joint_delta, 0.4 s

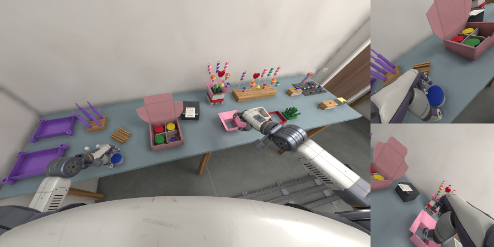R joints -11 60 -7 126 41 -30 16, 489 -260 172, 41 20 -89, 80 39 45, 31, tips 15 15 124, 15 78 125, 6 43 75, -10 40 67, -22 39 60. L joints -33 32 22 122 49 -58 1, 355 363 43, 0 -21 -98, -100 1 0, 45, tips 15 -5 125, 15 -88 126, 7 -43 74, -10 -40 66, -22 -39 60. Torso joints 766. Base. Head 0 54. Camera 123 0 668, 59 0 -81, 0 -100 0

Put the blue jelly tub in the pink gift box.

R500500500500500500500501t500500500i500500500m500500500r500500500l500500500 L500500500500500500500491t500494500i500507500m500500499r500499499l500500500 B500500500 E501500
